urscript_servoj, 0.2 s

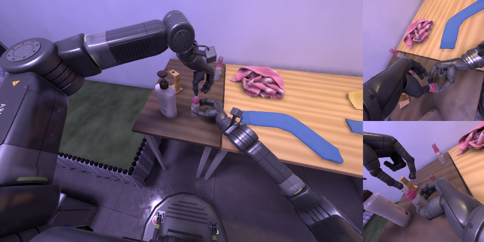R joints 35 31 -44 116 12 -35 109, 530 6 52, 25 93 -26, 97 -26 1, 29, tips 16 23 124, 25 67 126, 5 66 126, -10 43 56, -22 42 51. L joints 111 24 -90 89 92 -66 23, 543 -1 135, -15 4 -99, -70 70 13, 23, tips 13 -26 124, 24 -64 125, 6 -64 125, -10 -40 66, -21 -39 59. Torso joints 170. Base. Camera 160 12 459, 57 11 -81, 14 -99 -3
servoj([0.6160, 0.5330, -0.7666, 2.0265, 0.2074, -0.6132, 1.8962]) # right
rq_move(179) # right
set_thumb([0.016, 0.023, 0.124]) # right
set_index([0.025, 0.067, 0.126]) # right
set_middle([0.005, 0.066, 0.126]) # right
set_ring([-0.010, 0.043, 0.056]) # right
set_little([-0.022, 0.042, 0.051]) # right
servoj([1.9297, 0.4238, -1.5660, 1.5496, 1.6084, -1.1483, 0.3988]) # left
rq_move(193) # left
set_thumb([0.013, -0.026, 0.124]) # left
set_index([0.024, -0.064, 0.125]) # left
set_middle([0.006, -0.064, 0.125]) # left
set_ring([-0.010, -0.040, 0.066]) # left
set_little([-0.021, -0.039, 0.059]) # left
set_torso([0.170])
set_base([0.000, 0.000, 0.0000])

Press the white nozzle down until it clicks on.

servoj([0.6188, 0.5342, -0.7662, 2.0318, 0.2096, -0.6158, 1.8959]) # right
rq_move(219) # right
set_thumb([0.017, 0.055, 0.113]) # right
set_index([0.022, 0.048, 0.120]) # right
set_middle([0.006, 0.053, 0.121]) # right
set_little([-0.022, 0.041, 0.051]) # right
servoj([1.9185, 0.4393, -1.5692, 1.5753, 1.5907, -1.1309, 0.4110]) # left
rq_move(239) # left
set_thumb([0.017, -0.035, 0.124]) # left
set_little([-0.021, -0.040, 0.059]) # left
set_torso([0.168])
